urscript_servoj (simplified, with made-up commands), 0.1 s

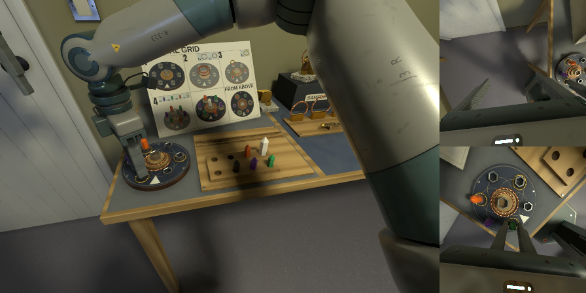R joints 128 -1 -112 94 -51 70 -40, 501 113 43, 0 0 -100, -87 -50 0, 27. L joints 135 40 -121 68 -60 104 -158, 639 405 214, 0 0 -100, 0 -100 0, 128. Torso joints 459. Base. Head -12 38. Camera 139 -16 369, 77 -17 -62, -21 -98 0
right: servoj([2.2293, -0.0145, -1.9487, 1.6363, -0.8928, 1.2243, -0.6944])
right: rq_move(201)
left: servoj([2.3600, 0.7064, -2.1043, 1.1807, -1.0478, 1.8126, -2.7630])
left: rq_move(0)
set_torso([0.459])
set_base([0.000, 0.000, 0.0000])
set_head([-0.2151, 0.6618])

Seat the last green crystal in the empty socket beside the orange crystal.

right: servoj([2.2636, 0.0017, -1.9144, 1.6041, -0.8569, 1.2871, -0.7198])
left: servoj([2.3603, 0.7070, -2.1043, 1.1820, -1.0479, 1.8122, -2.7624])
set_base([0.000, 0.000, -0.0001])
